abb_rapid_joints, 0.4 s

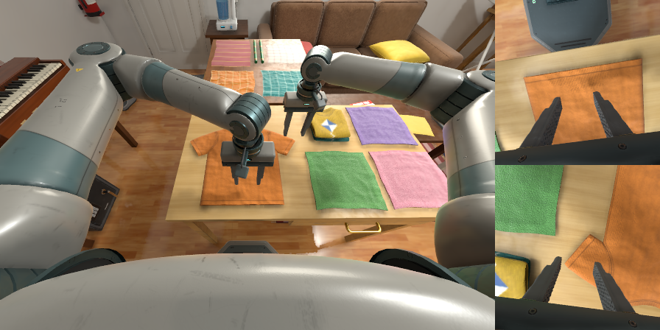R joints 86 39 -89 105 86 -90 66, 592 -188 849, -1 -1 -100, 0 100 -1, 59. L joints 90 14 -93 132 87 -88 118, 370 -1 862, 0 1 -100, 0 100 1, 59. Torso joints 627. Base. Head 0 57. Camera 125 -1 1338, 54 0 -84, 0 -100 0
T_ROB_R: MoveAbsJ [85.6,38.6,-88.8,105.0,86.2,-89.8,66.5], vmax, fine, tool0;
T_ROB_R: g_MoveTo 59.0;
T_ROB_L: MoveAbsJ [89.6,14.0,-93.2,131.7,87.5,-88.1,117.7], vmax, fine, tool0;
T_ROB_L: g_MoveTo 59.0;
Set_torso [626.8];
Set_base [0.0,0.0,0.0];
Set_head [0.1,57.3];

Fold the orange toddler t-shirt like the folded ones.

T_ROB_R: MoveAbsJ [83.4,37.7,-89.8,103.3,83.7,-87.6,65.7], vmax, fine, tool0;
T_ROB_R: g_MoveTo 47.0;
T_ROB_L: MoveAbsJ [86.1,4.6,-95.8,125.5,83.5,-87.5,121.1], vmax, fine, tool0;
T_ROB_L: g_MoveTo 47.0;
Set_base [-0.1,-0.2,0.0];
Set_head [0.0,57.2];
